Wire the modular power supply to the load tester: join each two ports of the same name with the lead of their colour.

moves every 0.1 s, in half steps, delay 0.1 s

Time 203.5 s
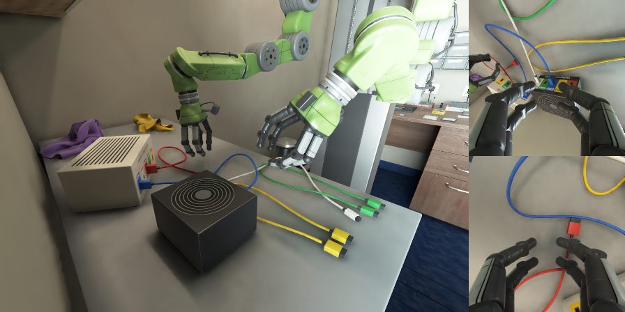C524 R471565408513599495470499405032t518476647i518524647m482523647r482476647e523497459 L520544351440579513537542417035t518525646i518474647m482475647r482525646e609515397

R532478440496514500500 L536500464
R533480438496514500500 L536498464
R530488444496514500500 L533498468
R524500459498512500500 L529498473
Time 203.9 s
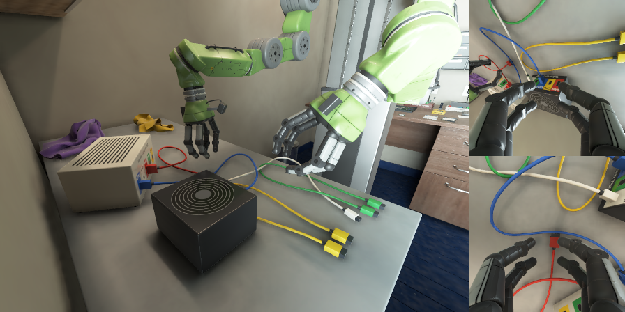C524 R478561395512599492461497408034t518475647i518525647m482525647r482474647e525495455 L527544343439578513536542417035t518525646i518474647m482475647r482526646e611515395

R515510474498508500500 L524498477
R507514489 L516498484
R502514500 L511498491
hold
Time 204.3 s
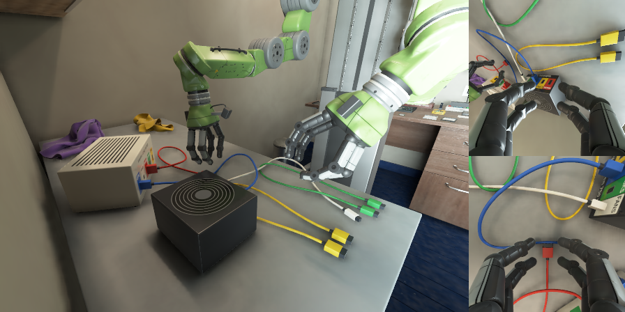C524 R480563390511599491457497410034t518475647i518525647m482525647r482474647e526495452 L531544339439578513537542417035t518525646i518474647m482475647r482526646e612514392

hold
hold
hold
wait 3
R500512502500502500500
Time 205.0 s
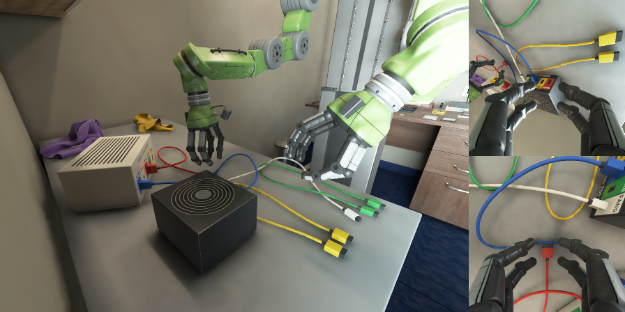C524 R480564390511599491457497410034t518475647i518525647m482525647r482474647e526495452 L532544339440579513537542417035t518525646i518474647m482475647r482525646e612514392

R500526500502504500500
R500538498504506500500
R498542496504506498500
R500540498
